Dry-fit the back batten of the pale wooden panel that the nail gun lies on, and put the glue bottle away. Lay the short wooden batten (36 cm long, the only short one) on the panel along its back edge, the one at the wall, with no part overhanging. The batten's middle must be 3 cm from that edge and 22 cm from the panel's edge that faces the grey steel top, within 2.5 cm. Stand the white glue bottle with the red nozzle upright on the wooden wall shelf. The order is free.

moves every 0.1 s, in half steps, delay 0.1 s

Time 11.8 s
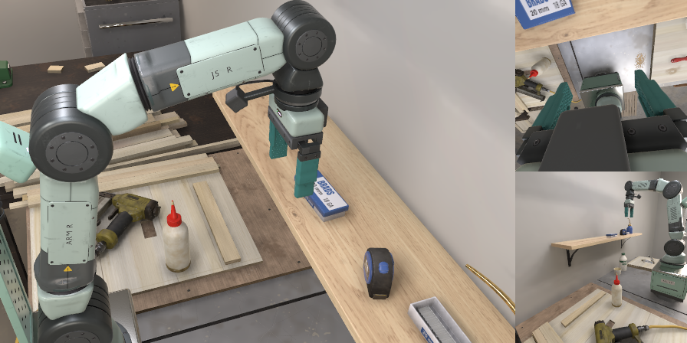C538 R516629415500600500534500406094e441597393

hold
R497506511
R491518527501502498500
R482530547501502496500
R477540565502502493500
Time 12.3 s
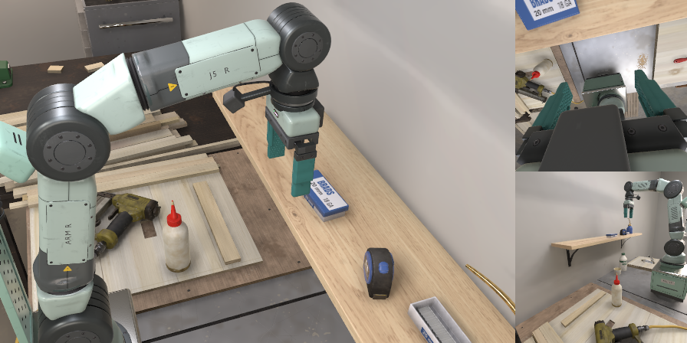C538 R514632419501600500533500406094e440596393

R472548579502504493500
R468552584502504491500
R467552582504504491500
R464554585504504491500
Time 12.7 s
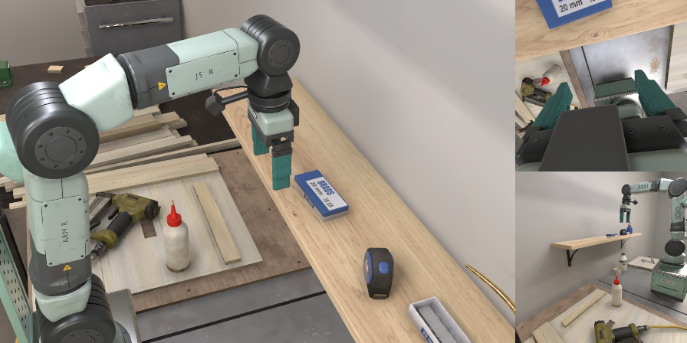C538 R508643436507600501531499405094e435596393

R463556581504504493500
R461558582504504493500
R456558579504504491500
R453558578504504491500
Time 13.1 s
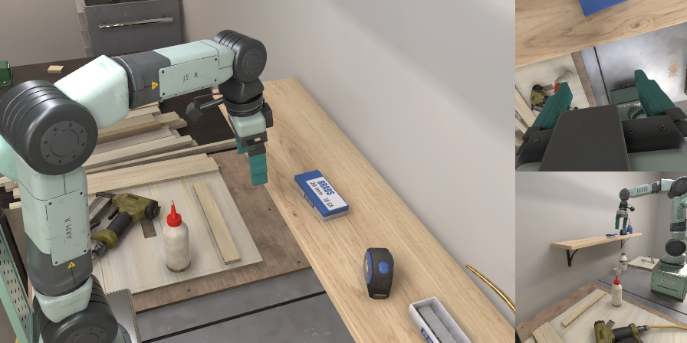C538 R500655453513599503527500404094e433596394

R450558574502504493500
R448558573502504493500
R445560570503504489500
R445558563504504486500
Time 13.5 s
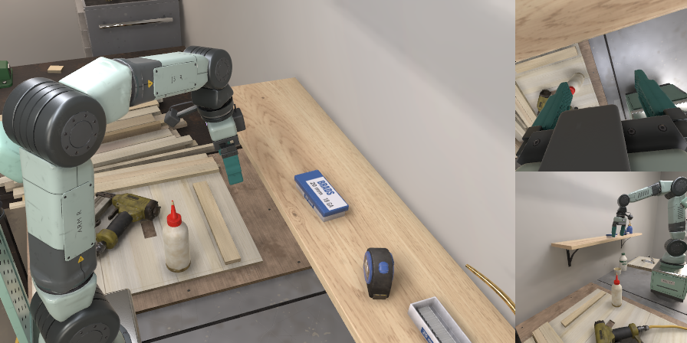C538 R489668469520598504524499403094e435596398

R440560561504504484500
R437560555505504480500
R435560550505504480500
R432558546505504480500
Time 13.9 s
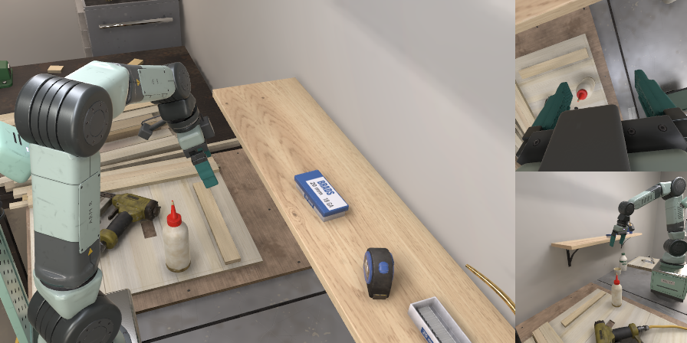C538 R475681482533594506521499402094e436597404

R429558541505504480500
R422558535505506480500
R418558527505506480500
R419556521503506480500
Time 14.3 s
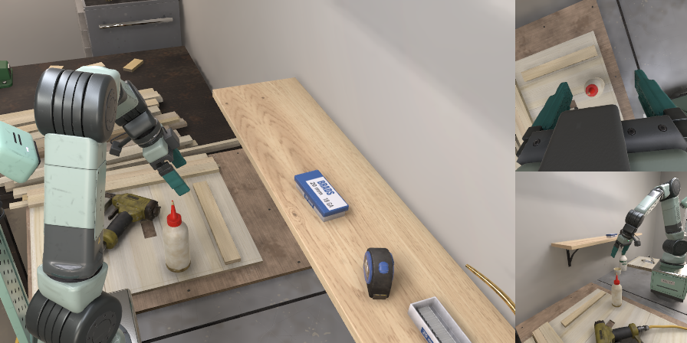C538 R459694491547588507517499402094e437600415

R416558518502506479500
R421558514505504480500
R425566513505504480500
R431574513505506480500
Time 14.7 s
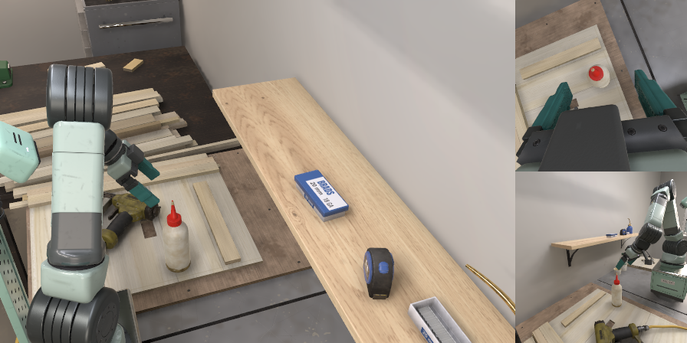C538 R441707494560579508514499401094e432606431

R446576513503506480500
R463576510503504482500
R481572507502502485500
R497564505502502487500
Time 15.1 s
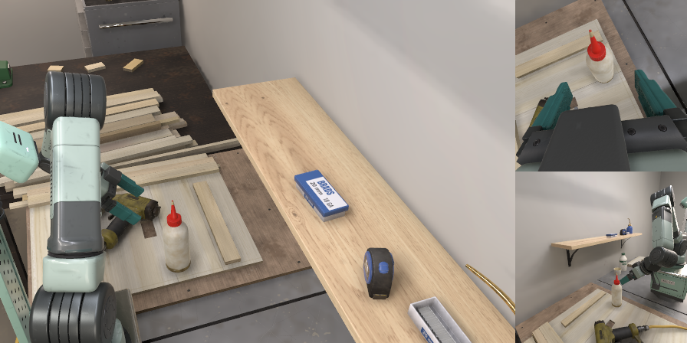C538 R431723497572570507510500400094e423619449

R505548503502502491500
R509534502502502493500
R506520500
R504508499
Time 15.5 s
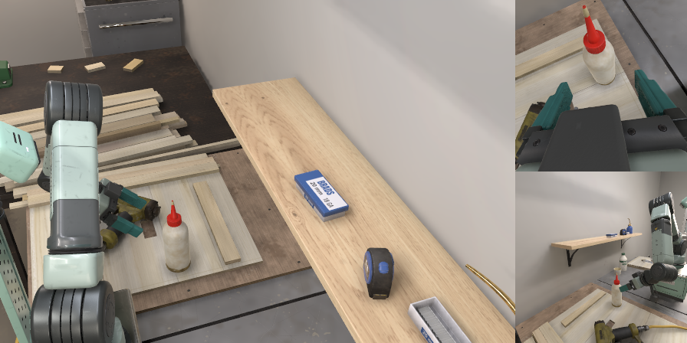C538 R432733497576564506508500400094e418628458

hold
hold
R502500501
R513510502
R526524505
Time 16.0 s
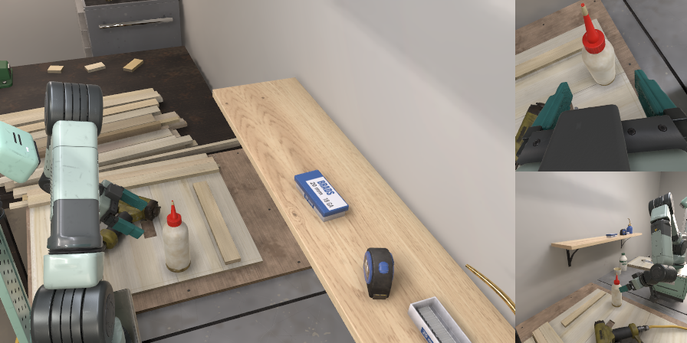C538 R432734497576564507508500400094e418629458

R541538505
R550546507
R554548506e528532525
R552546506
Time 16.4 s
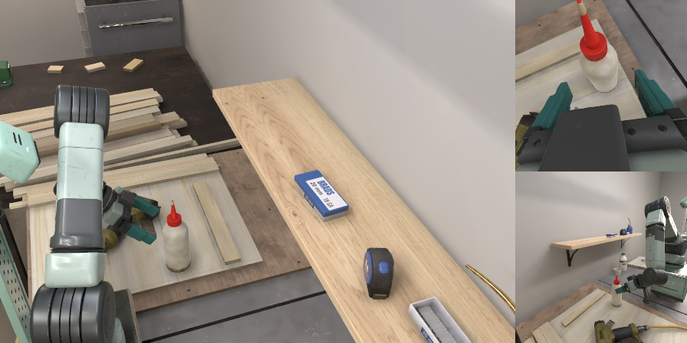C538 R441741499576564507508500400094e421633462

R545542506
R537532506
R528524503
R520516503
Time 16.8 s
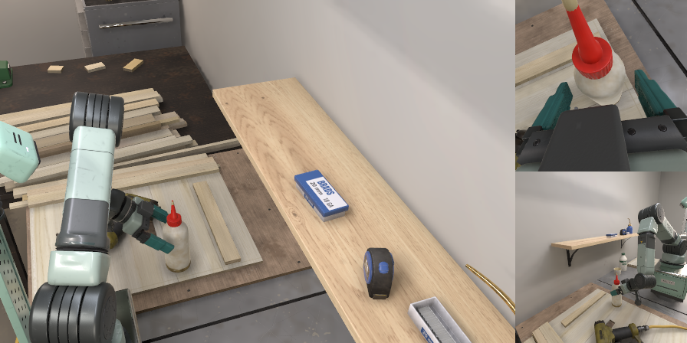C538 R450750500576564506508500400094e426639466

R509510502
hold
R500500500
R500500500500500500461
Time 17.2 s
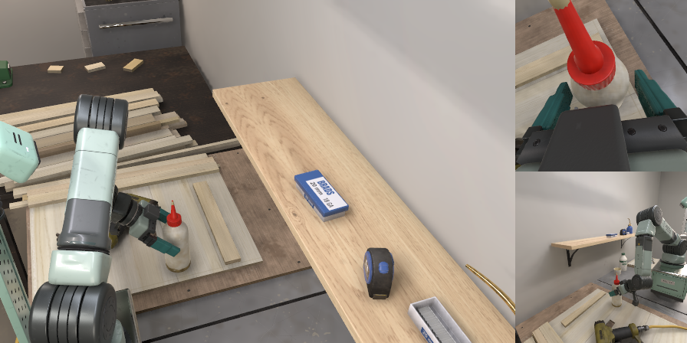C538 R453752500576564507508500400094e427641467

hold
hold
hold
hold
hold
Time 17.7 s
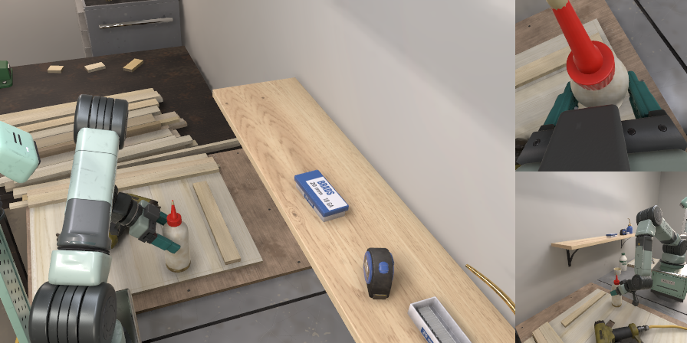C538 R453752500576564506508500400068e427641467

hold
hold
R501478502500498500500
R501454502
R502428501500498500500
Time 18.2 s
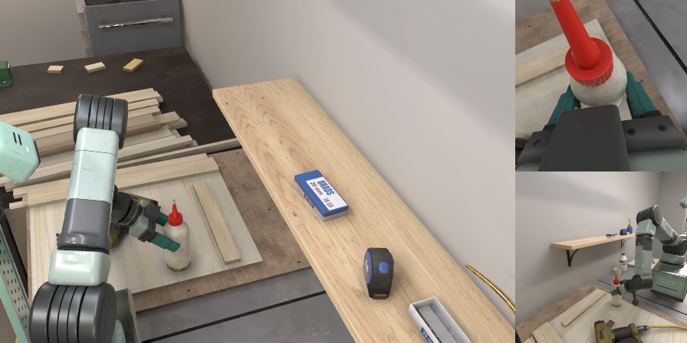C538 R453751500576564507509500400064e427639467

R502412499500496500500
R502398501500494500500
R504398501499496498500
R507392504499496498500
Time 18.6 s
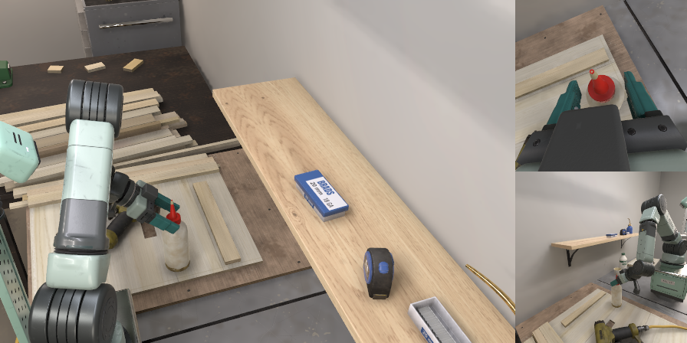C538 R453733501576565509512500401065e429626456

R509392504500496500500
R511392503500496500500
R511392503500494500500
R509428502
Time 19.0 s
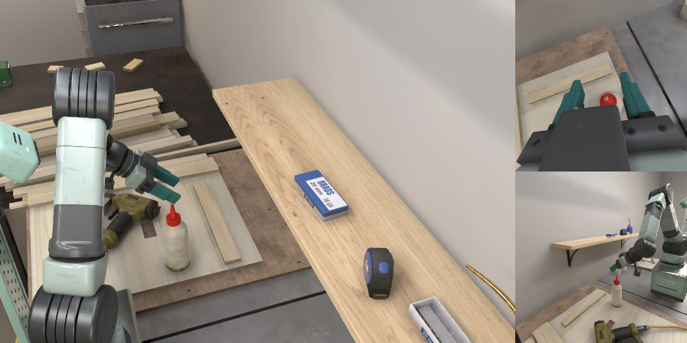C538 R455709501576564512515500401055e430612441

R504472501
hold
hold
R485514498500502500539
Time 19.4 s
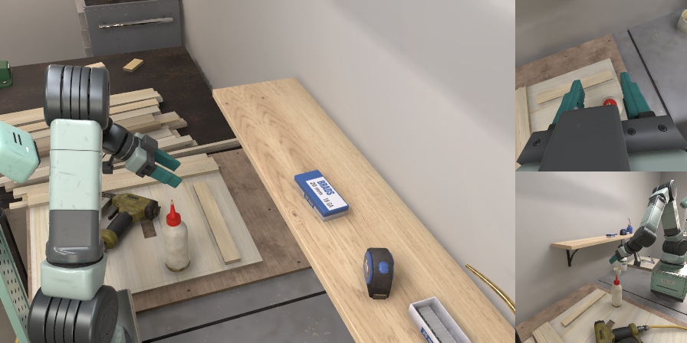C538 R456699501575565513517500401055e430608435

R468528497
R451546495500504500500
R443558496
R434568494500506500500
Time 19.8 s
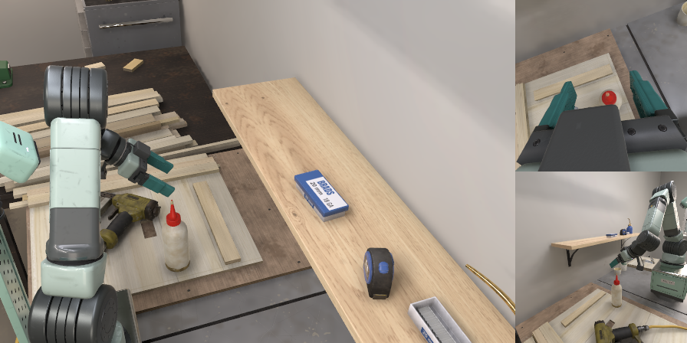C538 R450705501575565512515500401088e428611439

R434574494500506500500
R440574494500506500500
R451570495500504500500
R465560495500504500500
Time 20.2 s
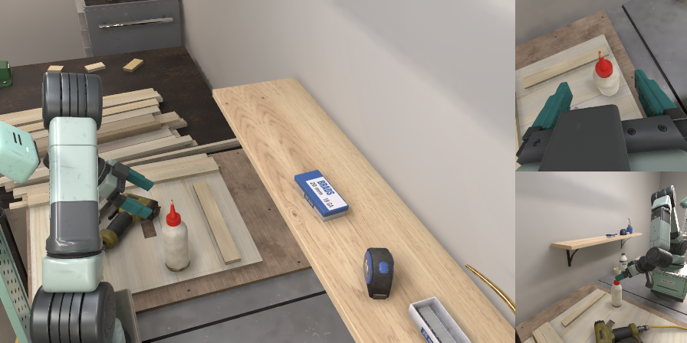C538 R436720500576564509511500401094e421620451

R476552496
R487540499500502500500
R494530500
R500516500
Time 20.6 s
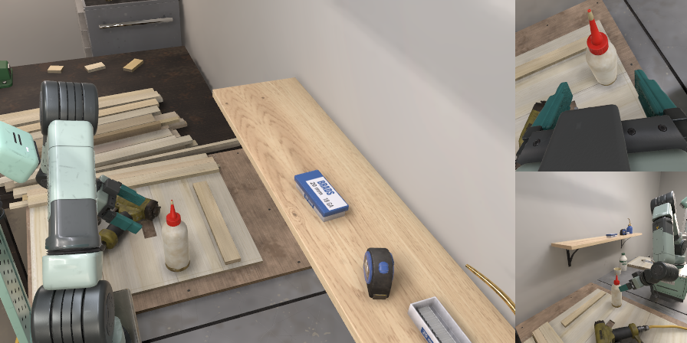C538 R431732499576564507509500400094e416628458

R500504500
hold
hold
R513512501
R530524502
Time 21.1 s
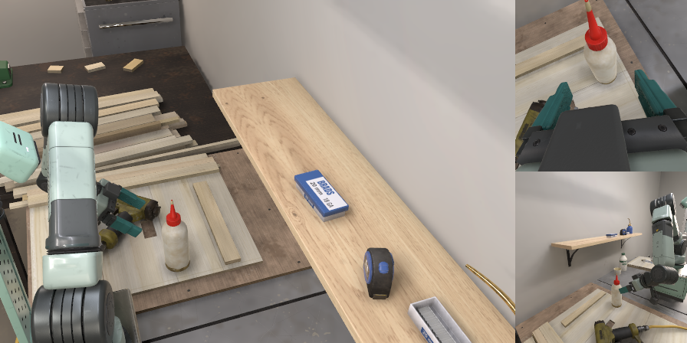C538 R431734499576564507509500400094e416629459

R545536504
R554544506
R555548505
R555546503e529528523
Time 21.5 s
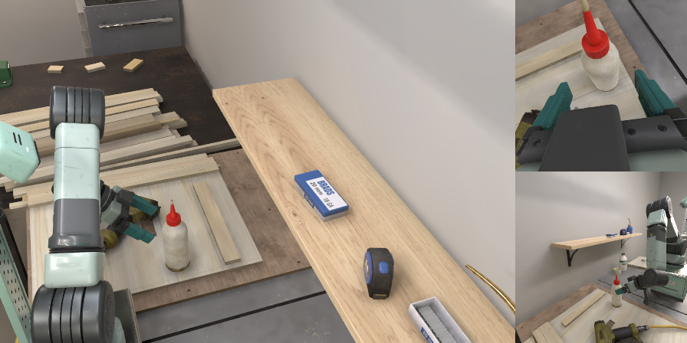C538 R439741500577564507509500400094e419633462

R545538504
R538532504
R528524503
R521518502
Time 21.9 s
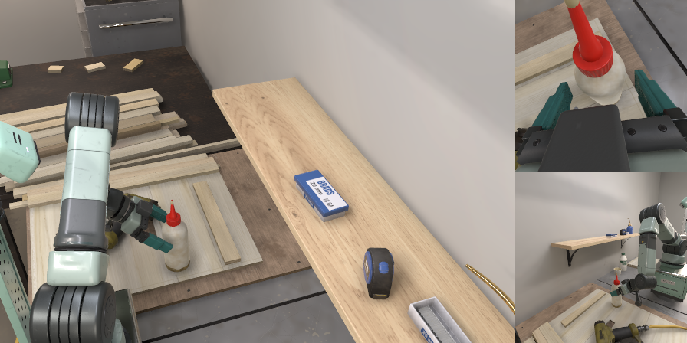C538 R449750500576564507509500400094e424639466

R511510501
hold
hold
R500498500500500500461
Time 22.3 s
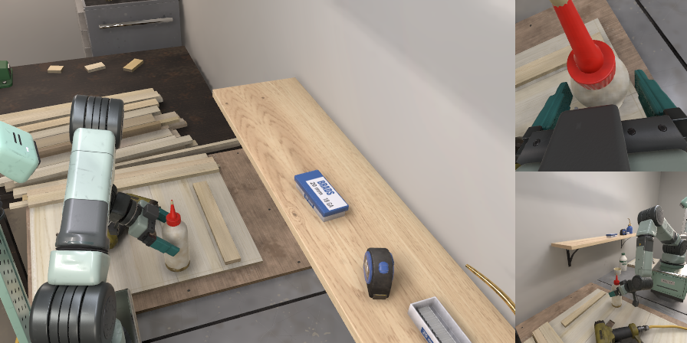C538 R453752501576564507509500400094e425641467

hold
hold
hold
hold
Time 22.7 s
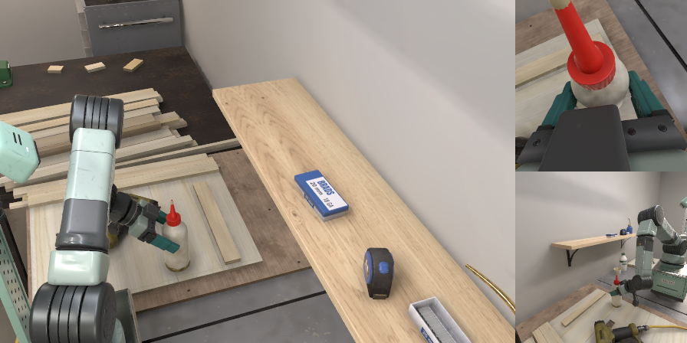C538 R453752501576564507509500400069e425640467

hold
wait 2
R500480500
R500456500500498500500
R501428502500496500500
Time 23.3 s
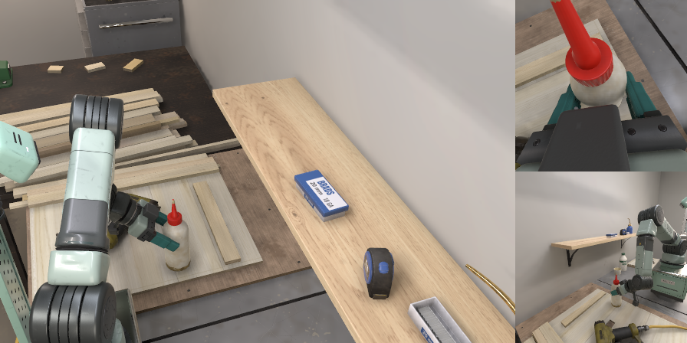C538 R452751501576564507509500400064e425639467

R501408502500496500500
R503398503500496500500
R507394502499496498500
R507388502499494498500
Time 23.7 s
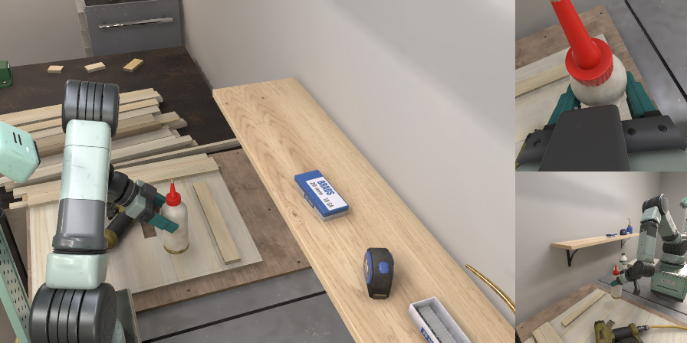C538 R453733501576565509512500401064e427626456

R509392502
R511392503502496499500
R512390505502494499500
R514390504
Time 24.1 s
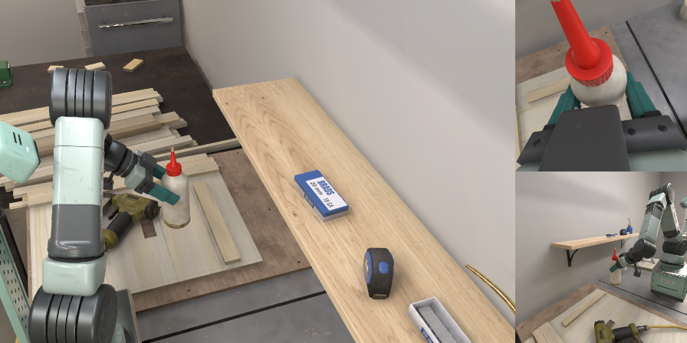C538 R455709501575565512515500401064e429612441

R516390504499496498500e515466437
R516392504499494498500e523472442
R516390506502494499500e522476444
R516394506502494499500e517480449
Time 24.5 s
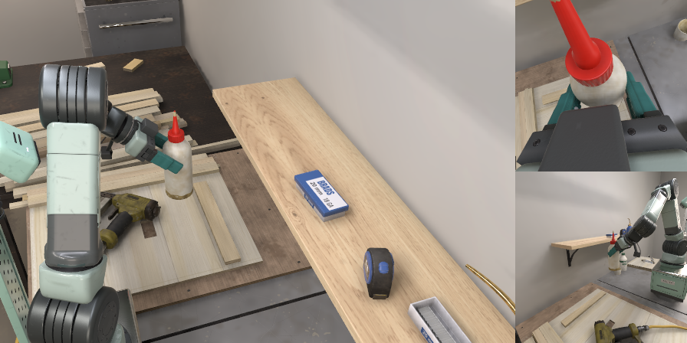C538 R458685502575565515520499402064e432604427

R516390506e512484455
R518392505499496498500e507486460
R523396506499494498500e501490466
R536398510502494499500e496492472
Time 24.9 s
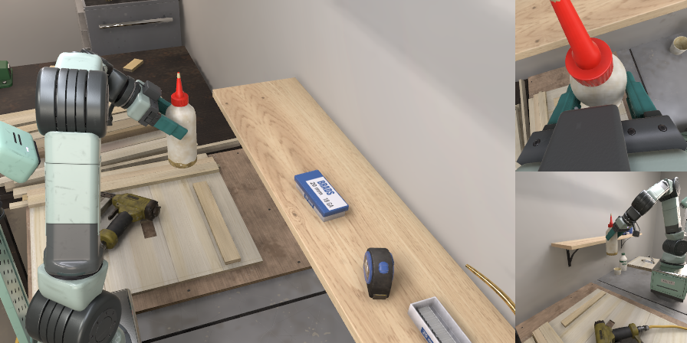C538 R461662503574565517523500403064e435600417

R548404515502494499500
R564416521
R576434524499496498500
R590454531501494498500
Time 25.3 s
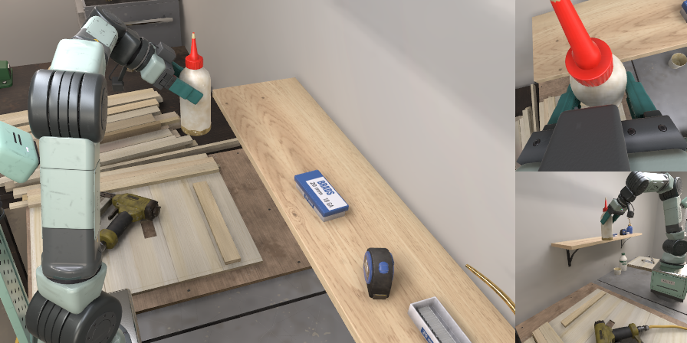C538 R471642507573565520527500404064e435599413

R595472533502494499500
R601490534500496500500
R599502534499494498500
R595508533501494498500
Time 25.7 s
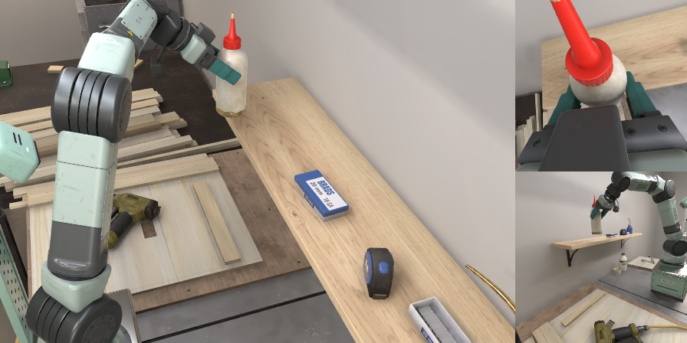C538 R492635514572565523530500405064e443602419

R583512528
R560524522502498499500
R540534516
R521532507500498500500
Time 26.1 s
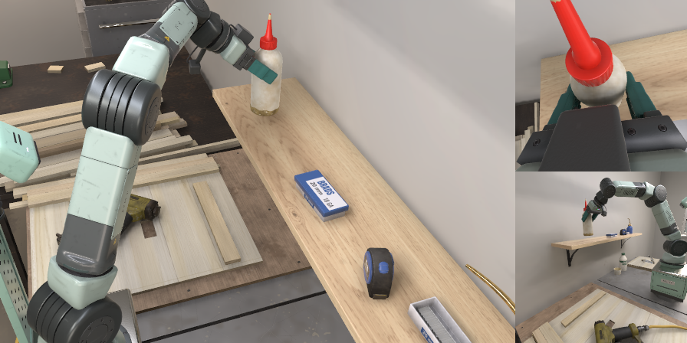C538 R510639520572565526533500406064e451607425

R509528502
R501514502
R498504501
hold
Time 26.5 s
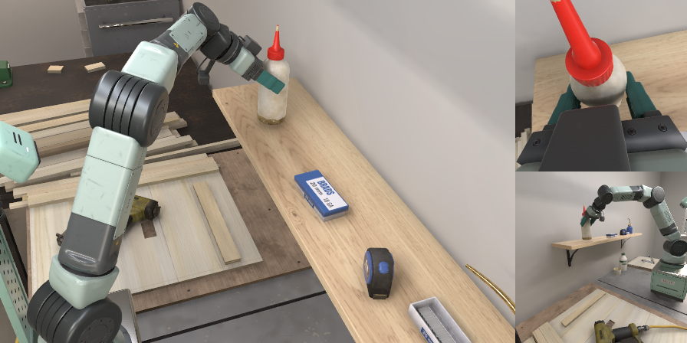C538 R513645521572565526534500406064e453607426

hold
hold
R500502500499500498500
R500508500
R500510500
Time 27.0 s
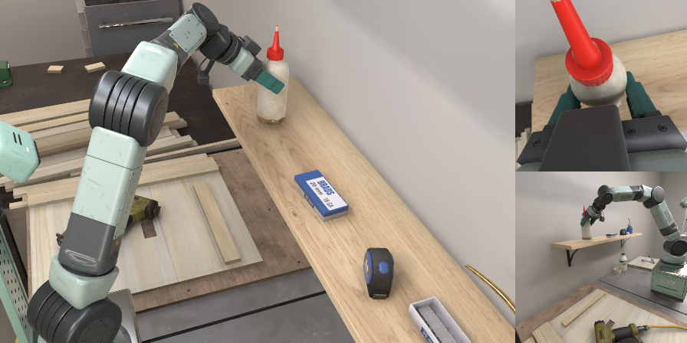C538 R513645521572564526534500406064e452607426

R500510500
R500510500
R500510500
R500498500
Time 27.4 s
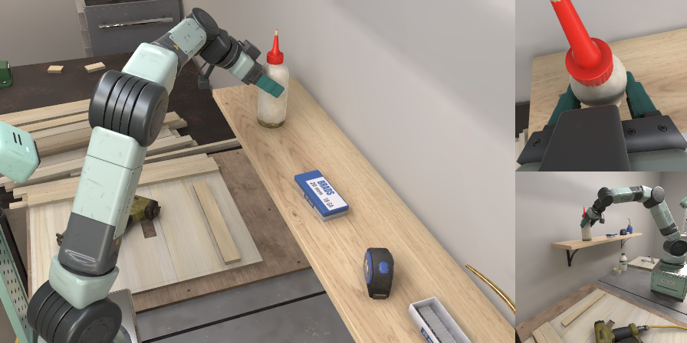C538 R513647521572564526534500406064e452607426

hold
hold
hold
hold
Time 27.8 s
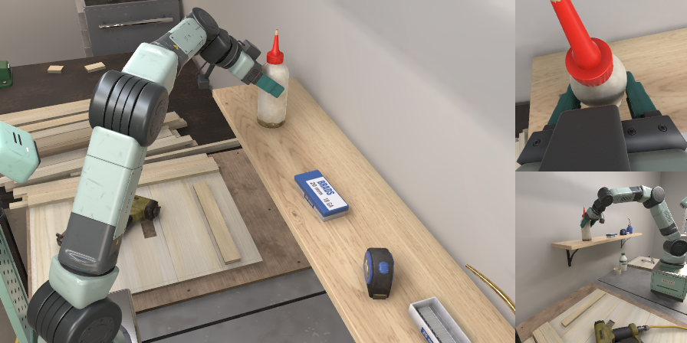C538 R513647521572564526534500406064e453608426

hold
R500500500500500500530
hold
hold
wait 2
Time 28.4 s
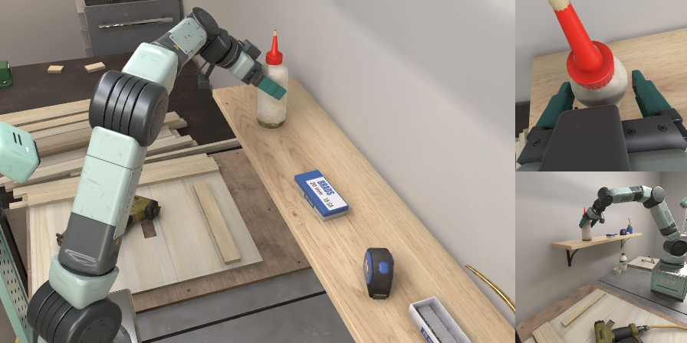C538 R513647521572564526534500406093e453608426

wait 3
R481500493
R458498485
R433496477
R418496474501502502500
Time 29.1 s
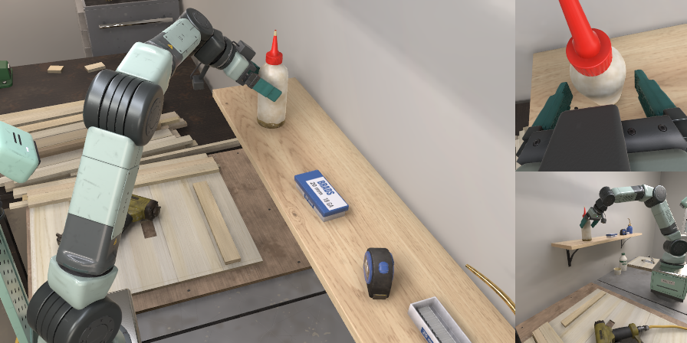C538 R509647520572564526534500406094e450606424

R401500474500506508500
R393506476499514517500
R393516481496518524500
R390530487496520528500
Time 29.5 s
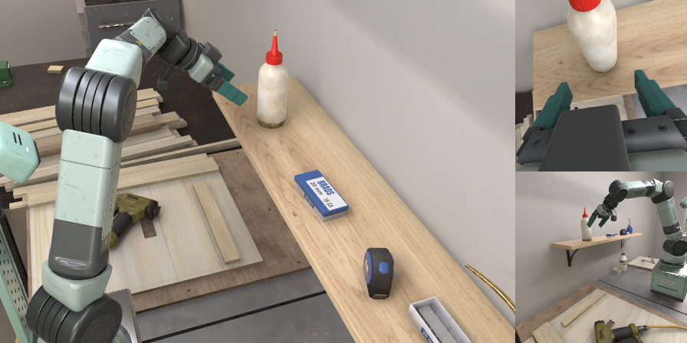C538 R489647514569568523530502404094e442602419

R403550494496522530500
R413570502498522530500
R433586506498522530500
R451600512496522530500
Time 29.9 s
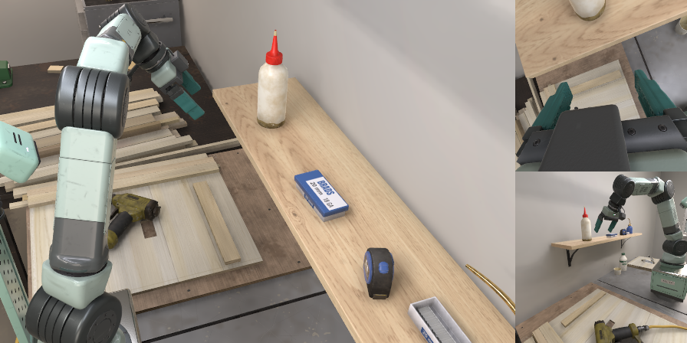C538 R467657512556582512514505401094e440604424

R471604516496520530500
R485606519498520530500e537536550
R491608521498522530500
R494608523498522530500
